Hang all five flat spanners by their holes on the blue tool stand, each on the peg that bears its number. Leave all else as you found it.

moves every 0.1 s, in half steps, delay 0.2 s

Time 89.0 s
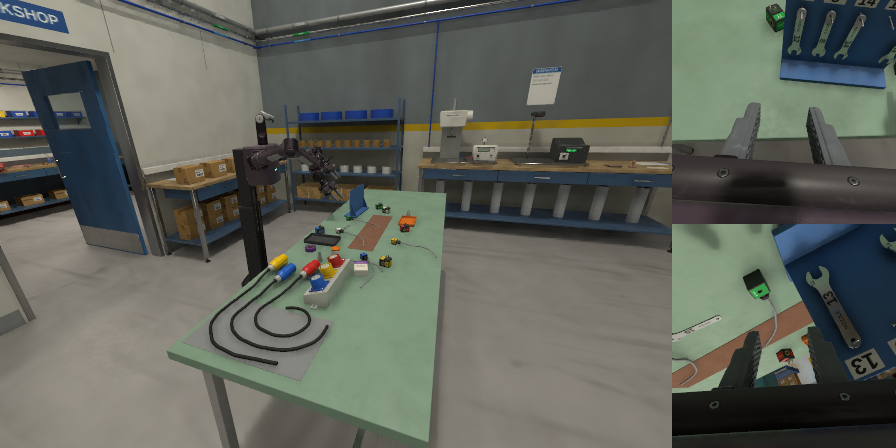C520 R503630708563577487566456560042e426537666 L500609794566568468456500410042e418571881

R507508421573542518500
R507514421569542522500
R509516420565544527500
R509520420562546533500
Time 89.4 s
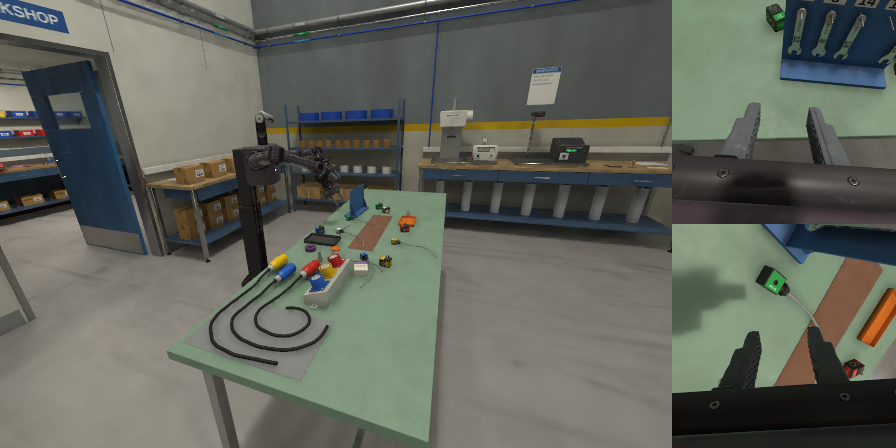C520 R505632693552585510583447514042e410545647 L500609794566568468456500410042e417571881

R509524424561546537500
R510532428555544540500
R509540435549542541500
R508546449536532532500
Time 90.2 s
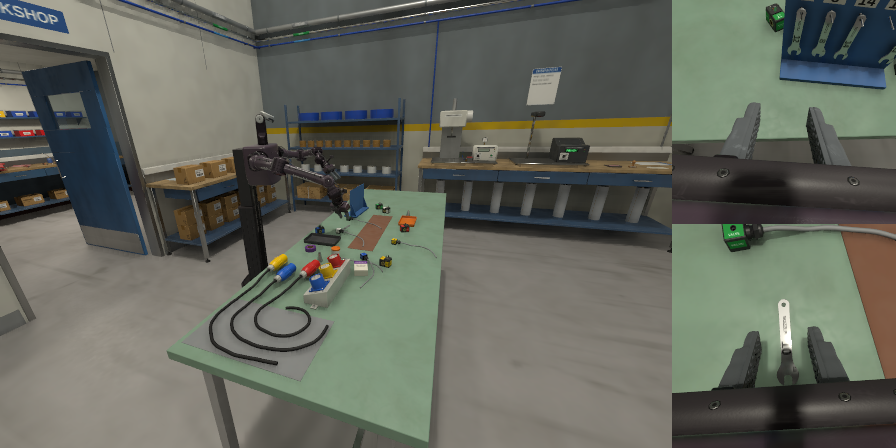C520 R509649667527585546585501447042e418561651 L500609794566568468456500410042e418571881

hold
R498498500
hold
R498500502500500500486
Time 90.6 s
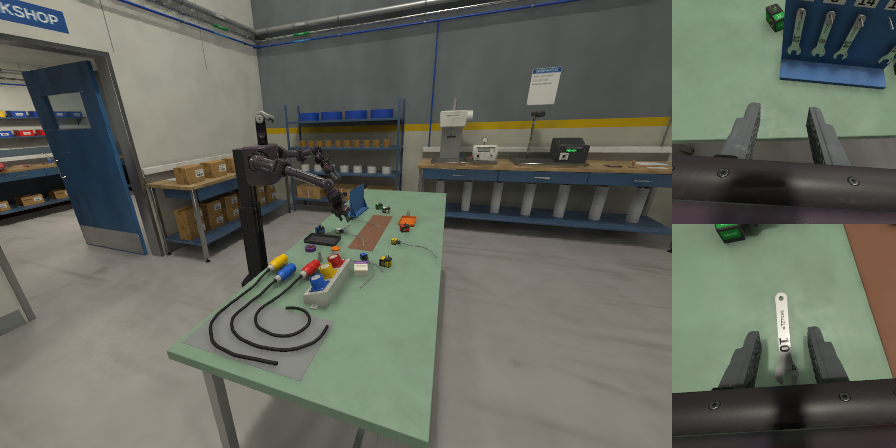C520 R509650666528585545585500447042e418562651 L500609794566568468456500410042e417571881

R504510514
R509520527
R514530535
R516534532498502498500
R511532525
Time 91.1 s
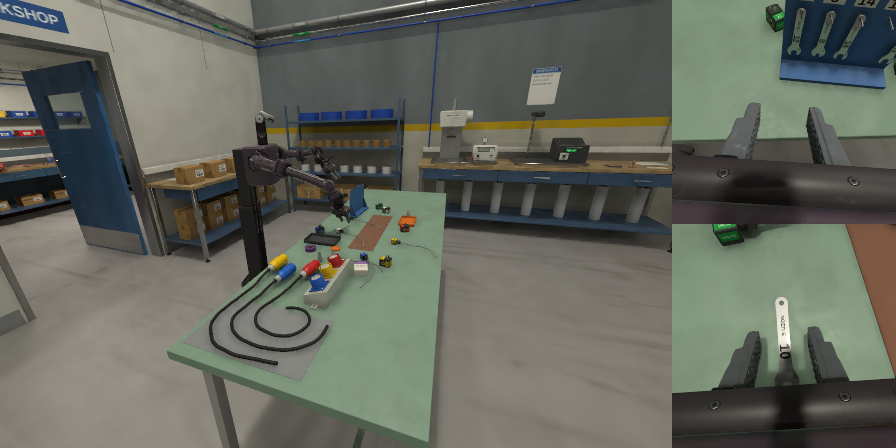C520 R511654670527585546585501447041e421565654 L500609794566568468456500410042e418571881

R506526513
R501518506
R498514504
hold
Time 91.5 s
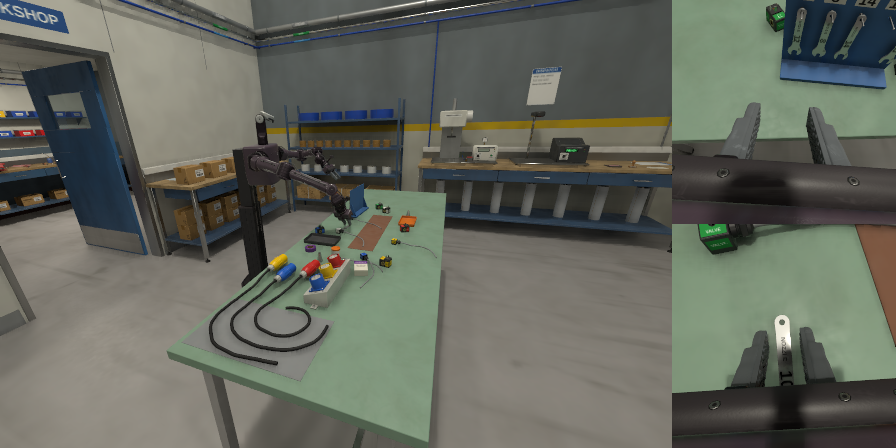C520 R514661675528585545585500447028e423568658 L500609794566568468456500410042e417571881

hold
R496502500500500500472
hold
hold
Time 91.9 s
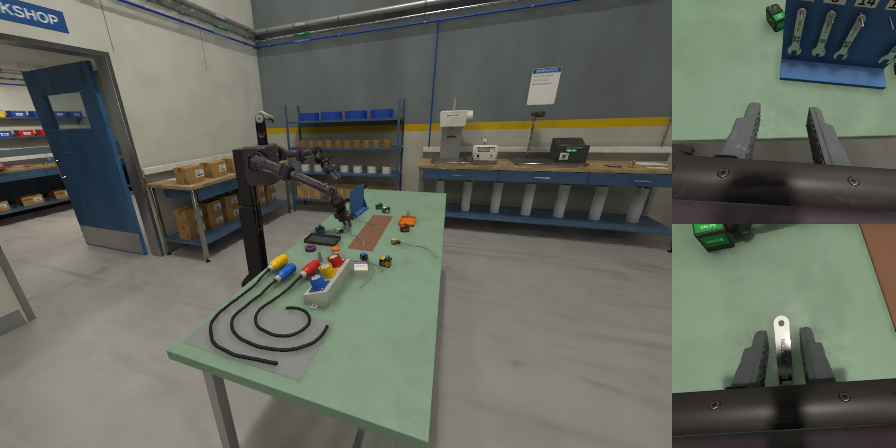C520 R514662675528585545585500447028e423569658 L500609794566568468456500410042e418571881

hold
hold
hold
hold
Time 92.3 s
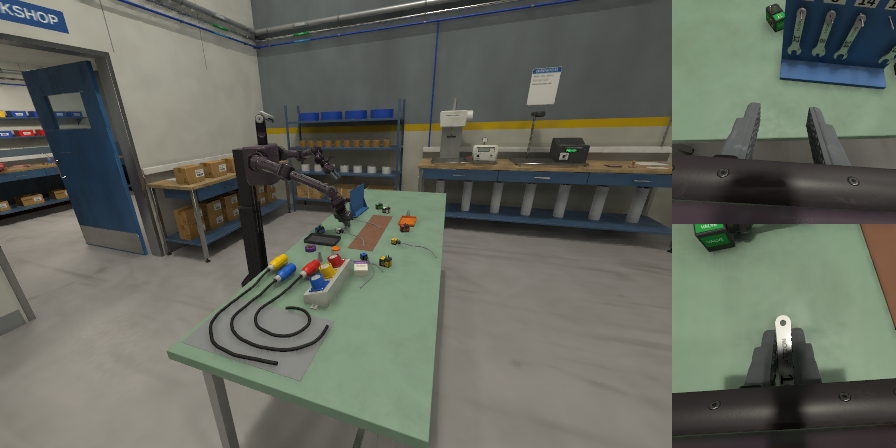C520 R514662675528585545585500447013e423569658 L500609794566568468456500410042e418571881

hold
R496486502
R493472509
R486460532
R474458555500504498500
R470460568497518490500
R472462568496532480500
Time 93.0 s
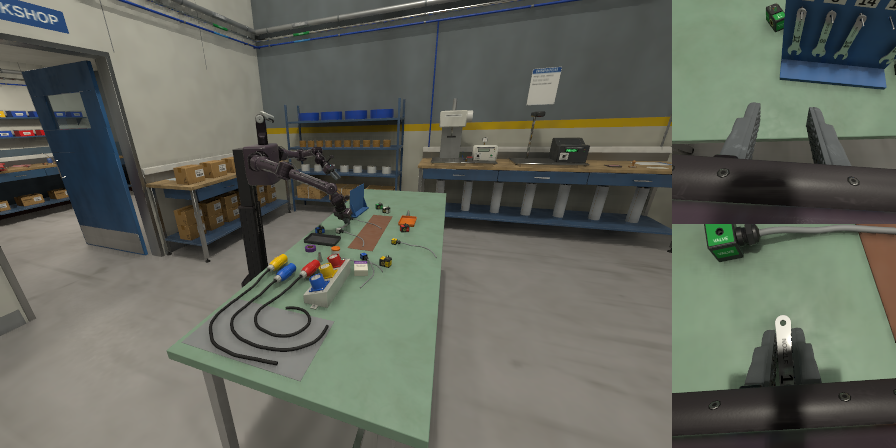C520 R512656679529585544584500446013e419564652 L500609794566568468456500410042e417571881

R476460567497542472500
R476458571498552466500
R476456575499558460500
R476452575501558456500
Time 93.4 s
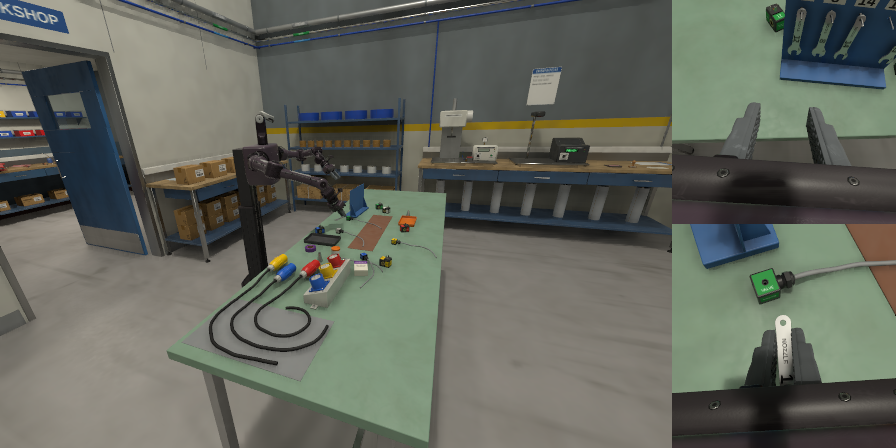C520 R506647696557578528561483423013e405565642 L500609794566568468456500410042e417571881

R476454573505554453500
R478456571507550453500e546526533
R479462567507546455500e587500560
R485464562507540457500e619468593
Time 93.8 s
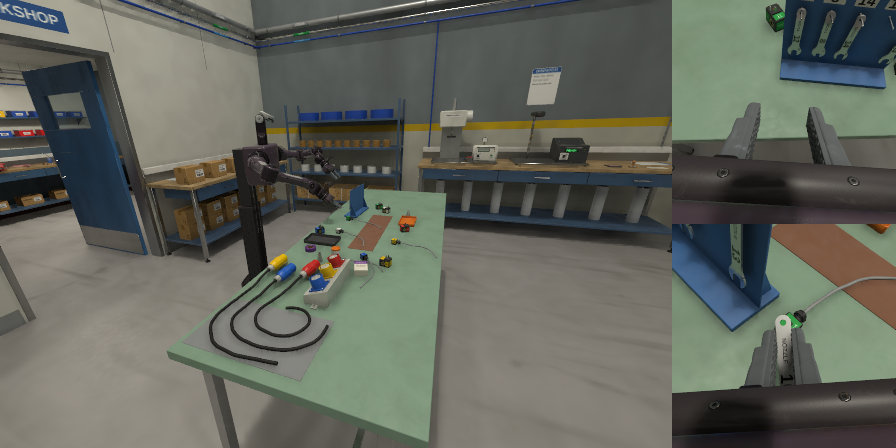C520 R501638710583556504523473406013e407570644 L500609794566568468456500410042e418571881

R488468556505536459500e631450628
R496468553505536457500e620450655
R505464560504536451500e591478665
R514460569506534447500e562516652
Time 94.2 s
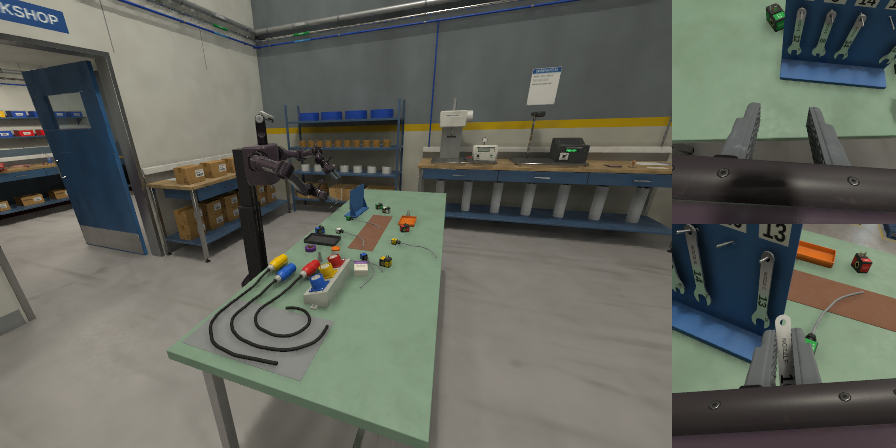C520 R498631723594529480486478403013e432561670 L500609794566568468456500410042e418571881

R530468571508528449500e535546627
R547478563507522455500e514558607
R553492538503514471500e504550570
R550502514501506488500
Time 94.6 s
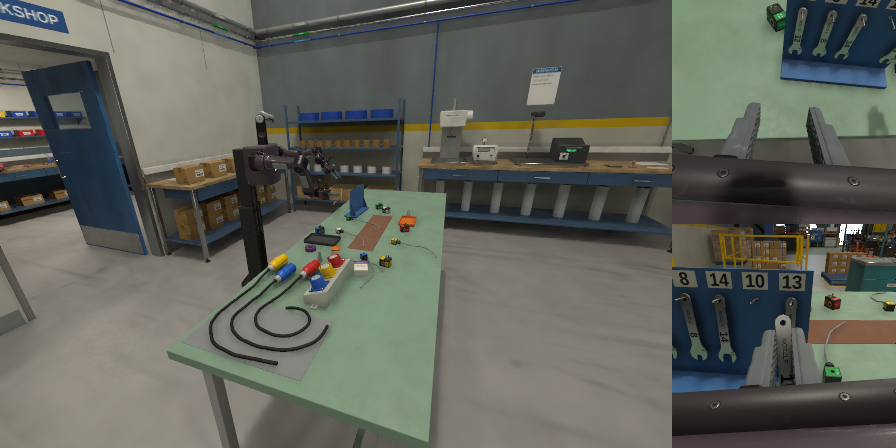C520 R503624738591496459458495409013e441568698 L500609795566568468456500410042e418571881

R538506498
R523504493
R509500495
R504498498
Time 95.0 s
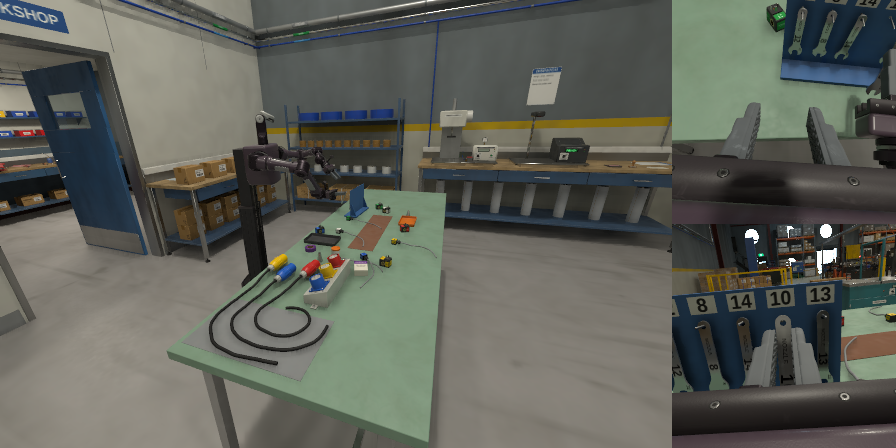C520 R513625741588488454454500411013e441573702 L500609794566568468456500410042e418571881

R500498498
hold
R500498496
R509500491
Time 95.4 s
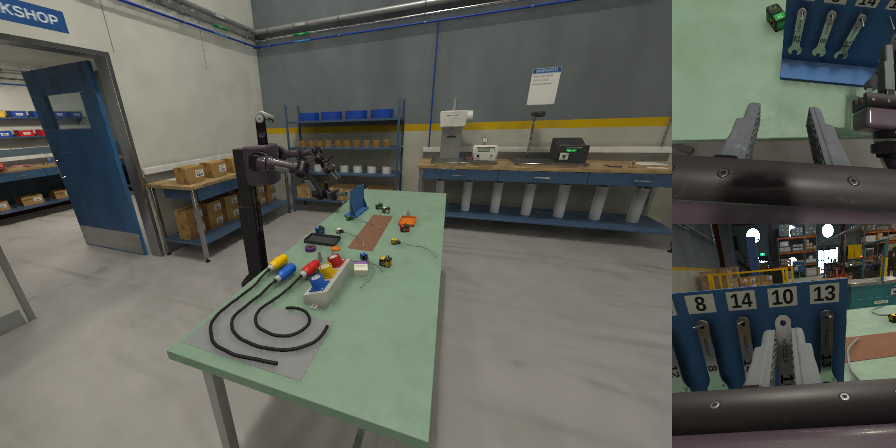C520 R514625741588488454454500411013e441573702 L500609794566568468456500410042e418571881

R517502488
R517502488
R513502490
R511500491
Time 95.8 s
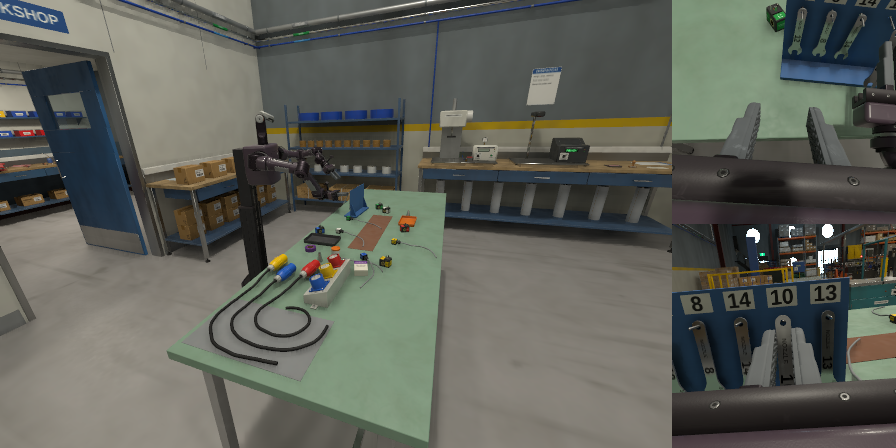C520 R517626739588488454454500411013e441574702 L500609794566568468456500410042e418571881

R511500491
R513502490
R515502490
R513502490
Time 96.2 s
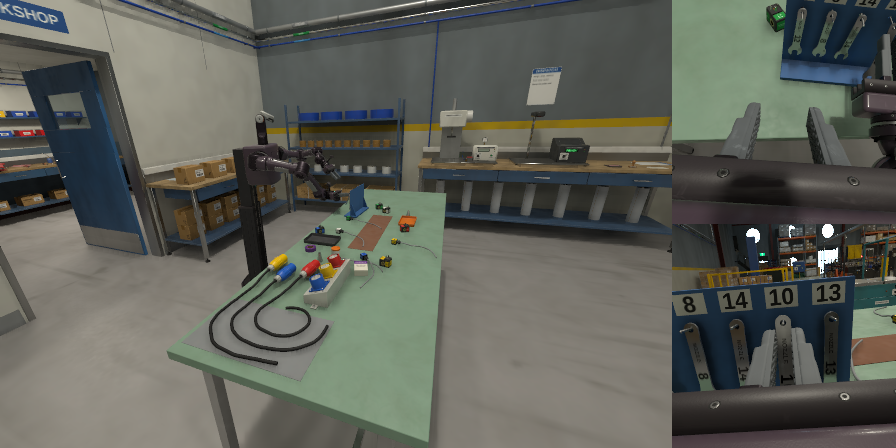C520 R520626737588488454454500411013e440575701 L500609794566568468456500410042e418571881

R509500491
R504500496
hold
hold
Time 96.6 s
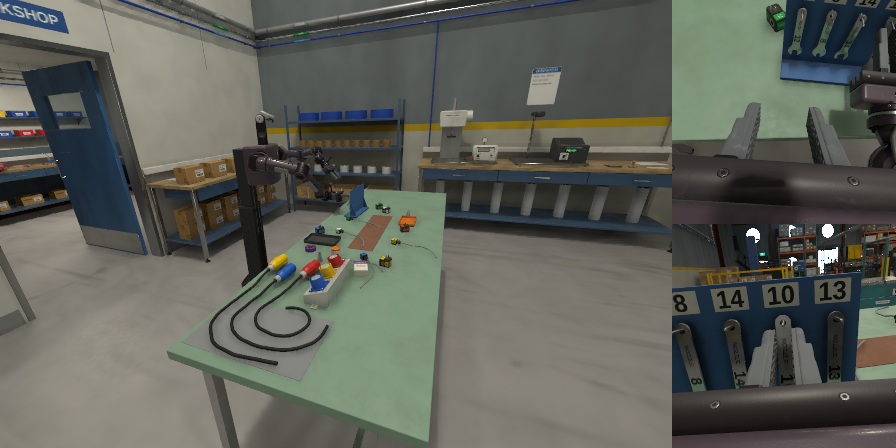C520 R523627736588488454454499411013e440576701 L500609794566568468456500410042e418571881

hold
hold
R498498498500500500521
hold
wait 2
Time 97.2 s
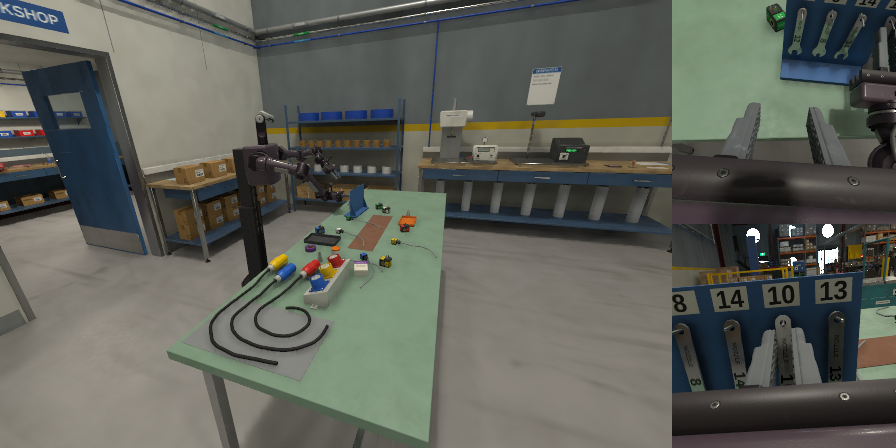C520 R523627736588488454454499411015e440576701 L500609794566568468456500410042e418571881

hold
hold
R492496501
R482496504
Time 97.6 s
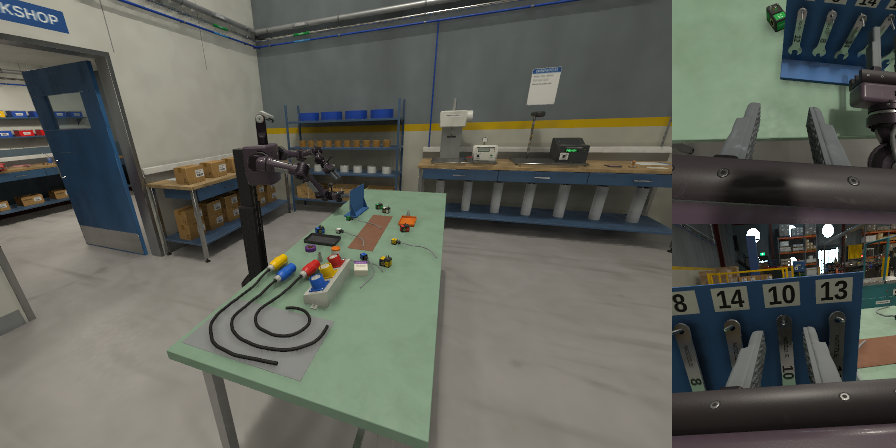C520 R523627736588488454454499411034e440576701 L500609794566568468456500410042e418571881

R469494512
R456490517
R444490517505500509508
R430492508513500527500
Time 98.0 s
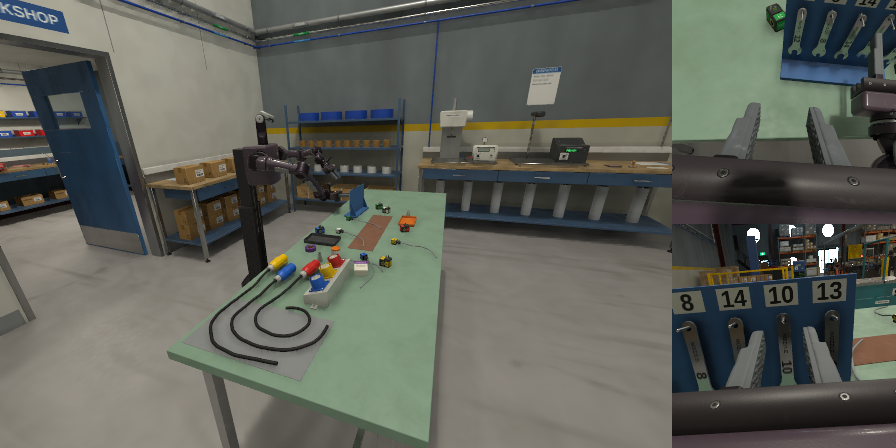C520 R517626739588488455454499411034e441574701 L500609794566568468456500410042e418571881

R427490494521500540500
R431488480523500546500
R444488472520500538500
R463488474513500523500
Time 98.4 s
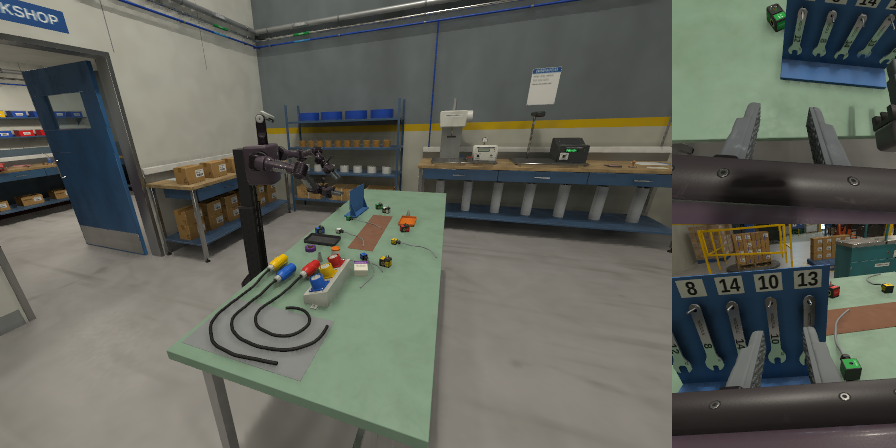C520 R502624739588518455455499411042e437575684 L500609794566568468456500410042e418571881

R478492482505502509500
hold
R498498498500500500500
R498498498
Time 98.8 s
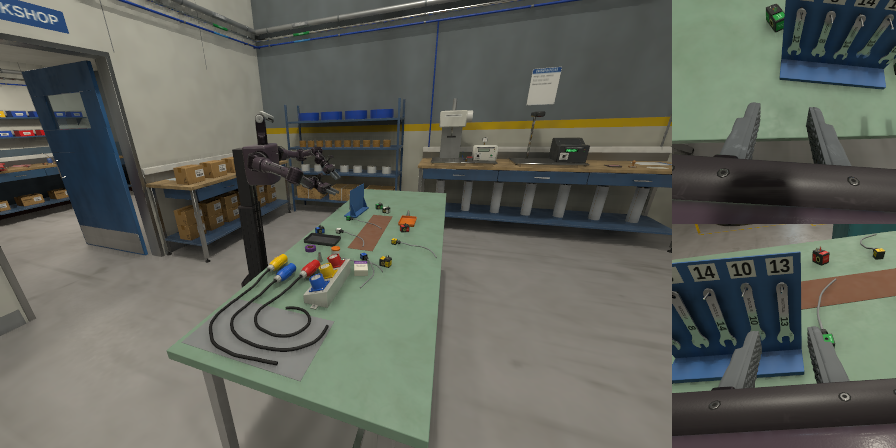C520 R497623735585531456454499411042e433578675 L500609794566568468456500410042e417571881

hold
hold
hold
hold
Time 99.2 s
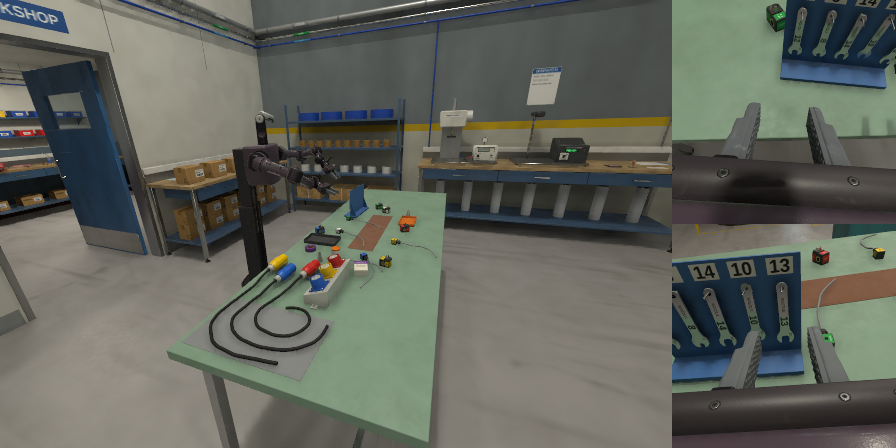C520 R497623735585530457455499411042e433578675 L500609794566568468456500410042e418571881

hold
hold
hold
hold
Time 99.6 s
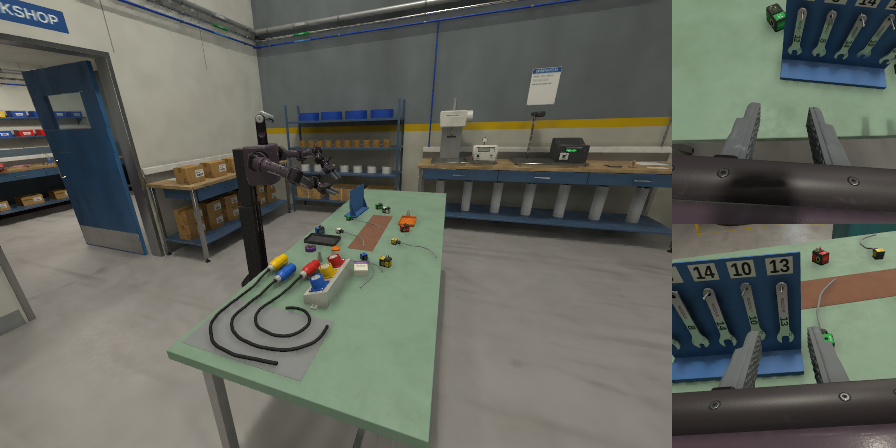C520 R497623735585530457455499411042e433578675 L500609794566568468456500410042e418571881

hold
hold
hold
hold
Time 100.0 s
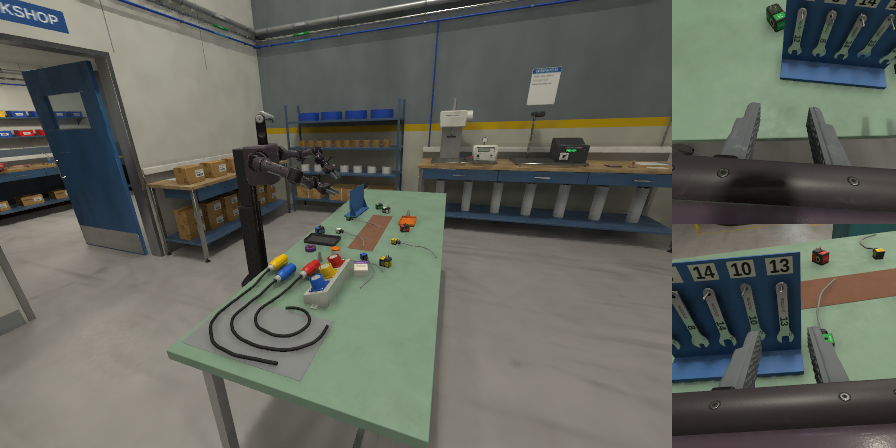C520 R497623735585530457455499411042e433578675 L500609794566568468456500410042e418571881

done
